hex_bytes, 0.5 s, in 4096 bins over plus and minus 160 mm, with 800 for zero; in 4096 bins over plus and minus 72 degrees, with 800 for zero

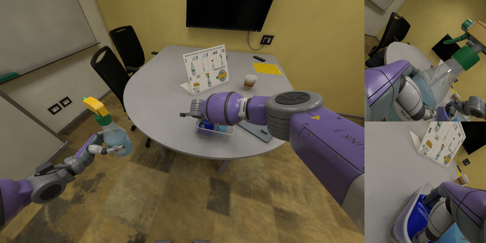R 131 530 464, 25 97 -7, 28 0 96, 72, tips 15 4 124, 21 90 126, 4 91 125, -12 91 122. L -235 387 261, 93 14 34, 35 0 -94, 61, tips 16 -11 124, 21 -89 127, 4 -86 125, -13 -88 121. Base. Head 0 48. Camera 589, 0 74 67, 100 0 0

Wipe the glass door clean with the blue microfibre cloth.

7FE7FE8C2800800800419800800800800800800800800800800800800800800800800800800846800800800800800800800800800800800800800800800800800
